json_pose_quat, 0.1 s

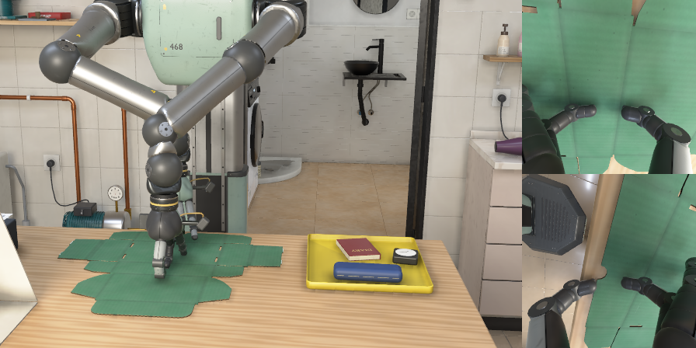R 379 -11 4, 15 5 -99, 93 33 16, 32, tips 0 -26 129, 23 103 129, 0 24 131, -23 103 129. L 622 4 1, 3 -1 -100, 100 0 3, 32, tips 0 25 127, 23 -106 126, 0 -24 128, -23 -104 127. Base. Camera 2025 313 595, -97 -7 -25, -7 100 1
{"right": {"position": [0.379, -0.011, 0.004], "rotation": [0.046, 0.573, 0.816, 0.064], "gripper": 0.032, "thumb": [0.000, -0.026, 0.129], "index": [0.023, 0.103, 0.129], "middle": [0.000, 0.024, 0.131], "ring": [-0.023, 0.103, 0.129]}, "left": {"position": [0.622, 0.004, 0.001], "rotation": [0.017, 0.708, 0.706, 0.006], "gripper": 0.032, "thumb": [0.000, 0.025, 0.127], "index": [0.023, -0.106, 0.126], "middle": [0.000, -0.024, 0.128], "ring": [-0.023, -0.104, 0.127]}, "base": [0.000, 0.000, 0.000]}

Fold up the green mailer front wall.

{"right": {"position": [0.390, -0.012, 0.004], "rotation": [0.046, 0.573, 0.816, 0.065]}, "left": {"position": [0.618, 0.003, -0.018], "rotation": [0.025, 0.709, 0.704, 0.020], "gripper": 0.019, "thumb": [0.000, 0.019, 0.126], "index": [0.023, -0.100, 0.131], "middle": [0.000, -0.015, 0.127], "ring": [-0.023, -0.097, 0.134]}}
